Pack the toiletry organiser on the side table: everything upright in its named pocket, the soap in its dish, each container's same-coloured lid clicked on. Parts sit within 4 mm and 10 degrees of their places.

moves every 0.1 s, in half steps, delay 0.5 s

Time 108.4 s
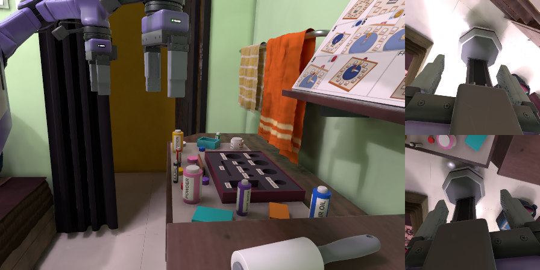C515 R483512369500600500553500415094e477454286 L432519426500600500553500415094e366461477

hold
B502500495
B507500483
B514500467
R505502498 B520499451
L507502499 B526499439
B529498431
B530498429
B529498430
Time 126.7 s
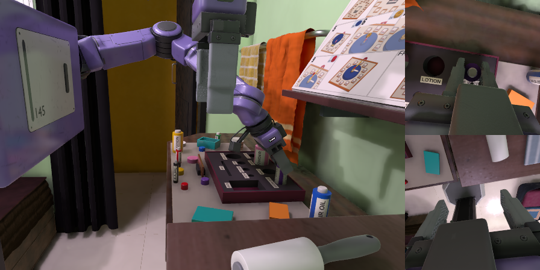C515 R504513334500600500514500401094e464454261 L560564414557582507513500401028e473480458

L500498500
L500482500e495496507
L498464499e491490509
L495446491e488478508
L488436477499502497503e486466502
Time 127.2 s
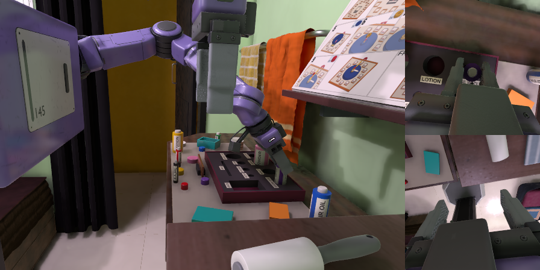C515 R504513334500600500514500401094e464454261 L560564413557582507513500401038e473480459

L480436447500506496500e492462488
L476444417501510494507
L483456390501514492500
L498466377500516489500
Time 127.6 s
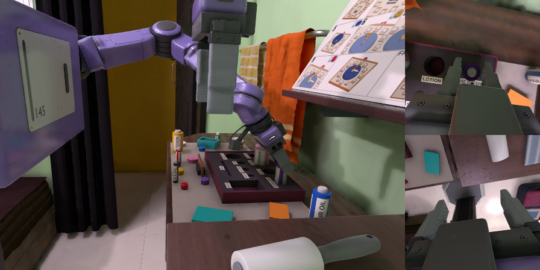C515 R504513334500600500514500401094e464454261 L560562413557582507513500401037e472479459

L520476371500518489500
L538484375500518489500
L551500389500516491500
L556516409500514491500
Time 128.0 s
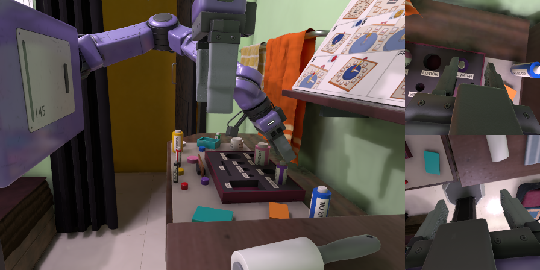C515 R504512334500600500514500401094e464454261 L557552406559581506510500400047e471474458

L548528440499510493500
L532534466
L516526488
hold
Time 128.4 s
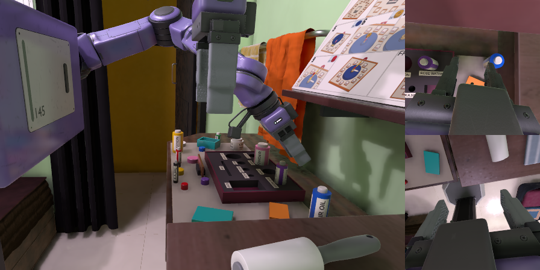C515 R504513334500600500514500401094e464454261 L559547385564577500500500400047e476472445

hold
hold
hold
hold
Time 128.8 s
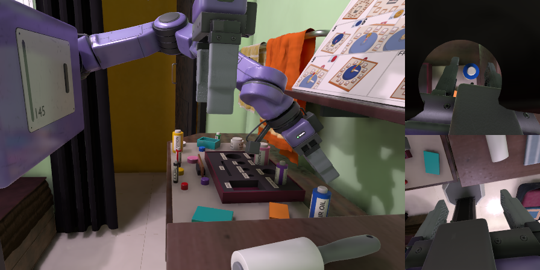C515 R504513334500600500514500401094e464454261 L567550373566575496494500400047e480479434

L501500503
hold
hold
hold
L500510500500502500500
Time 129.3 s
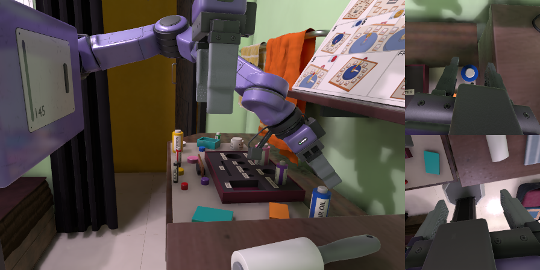C515 R504513334500600500514500401094e464454261 L568552372567574495493500400047e481480434

L500520500
L500544500
L500558500
L500554500
L500536500
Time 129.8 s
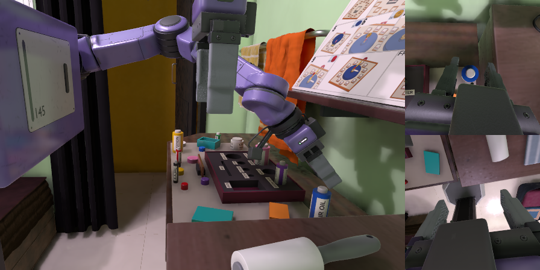C515 R504513334500600500514500401094e464454261 L568552372567574495493500400047e481480434

L500516500
hold
hold
L500500500500500500483
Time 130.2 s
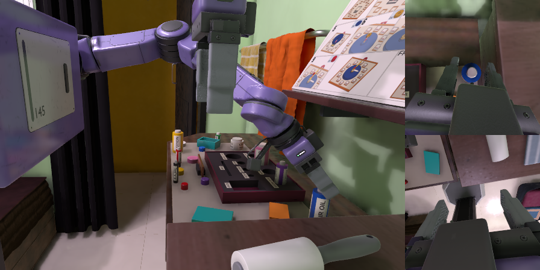C515 R504513334500600500514500401094e464454261 L568560372567574495492500400047e482484433

hold
hold
hold
L498496499
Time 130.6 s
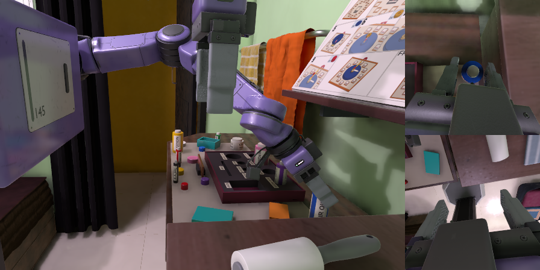C515 R504512334500600500514500401094e464454261 L568563372567574495492500400047e482486433

L498480499500500500495
L498458504e494480515
L490430517500496500500e488462527
L479412537499492502500
L467404564500484500500
